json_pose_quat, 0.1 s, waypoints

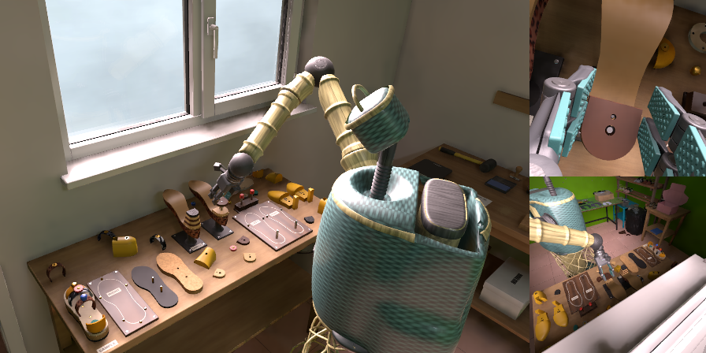R 636 -232 177, 46 -26 -85, -49 -87 0, 50. Base. Camera 54 1133 1151, 24 -83 -51, -94 -32 7
{"arm": {"position": [0.636, -0.232, 0.177], "rotation": [0.072, 0.930, -0.244, 0.266], "gripper": 0.050}, "base": [0.000, 0.000, 0.000]}

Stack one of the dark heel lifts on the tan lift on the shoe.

{"arm": {"position": [0.636, -0.232, 0.169], "gripper": 0.040}, "base": [0.000, 0.000, 0.001]}
